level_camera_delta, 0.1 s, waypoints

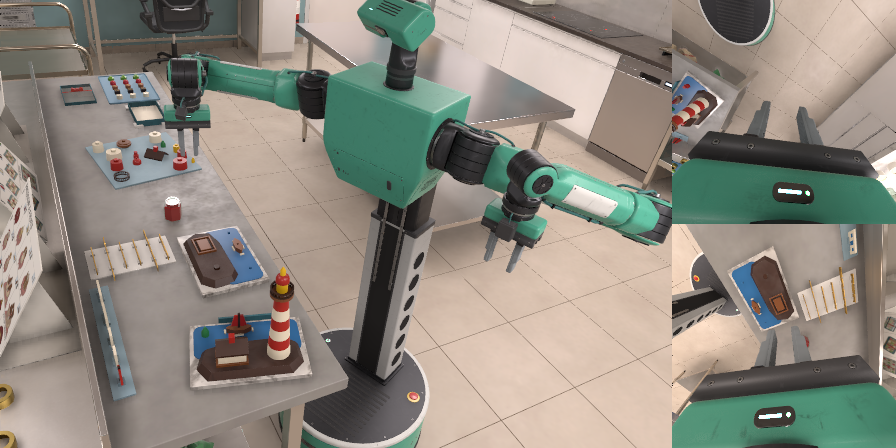R -319 703 1316, 0 100 -1, -97 0 -26, 22. L 407 675 904, -1 100 2, 78 2 -63, 40. Base. Camera 1085, 6 56 82, 100 -10 0

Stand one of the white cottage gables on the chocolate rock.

R500500501500500500500 L500500501500500499500 B538573548
